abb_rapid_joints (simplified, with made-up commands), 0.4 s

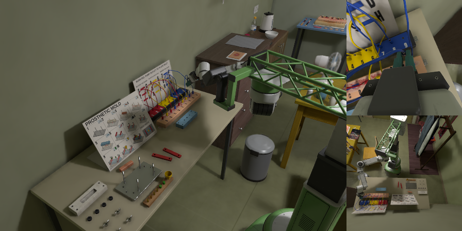R joints 51 96 -111 89 65 -38 50, 1045 -142 119, 63 5 -77, 10 -100 1, 11. Torso joints 366. Base. Camera -298 1078 1086, 64 -51 -57, -63 -78 -1
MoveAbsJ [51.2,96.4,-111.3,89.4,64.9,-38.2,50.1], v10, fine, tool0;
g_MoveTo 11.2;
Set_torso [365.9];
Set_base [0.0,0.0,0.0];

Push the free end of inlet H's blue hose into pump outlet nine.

MoveAbsJ [39.5,92.1,-112.7,69.4,74.8,-35.0,38.9], v200, fine, tool0;
g_MoveTo 0.4;
Set_torso [365.0];
